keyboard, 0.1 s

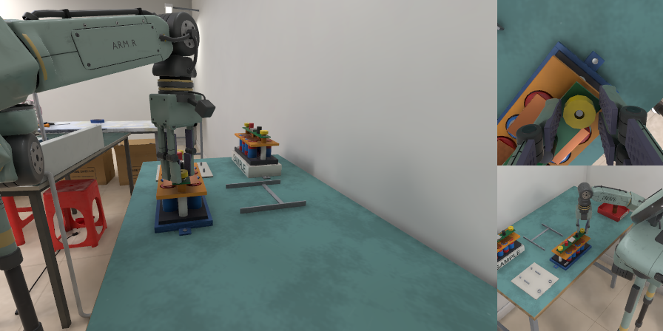R -134 159 483, 0 100 0, -55 0 -84, 34. Camera 284, 1 29 96, 100 -2 0

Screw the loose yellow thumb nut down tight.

> q12
